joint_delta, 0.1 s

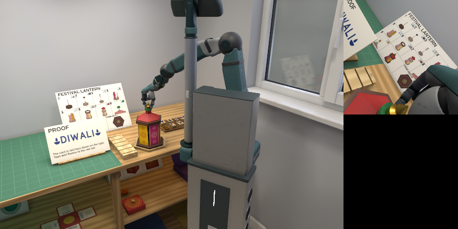R joints -88 2 118 20 0, 66 498 235, 0 4 -100, 4 100 4, 11, tips 15 29 124, 15 65 125, 7 45 62. Torso joints 568. Base. Camera -1044 -347 729, 79 49 -37, 53 -85 -1

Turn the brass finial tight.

R500500500500500505t499495500i501505500m500499503 B500500500
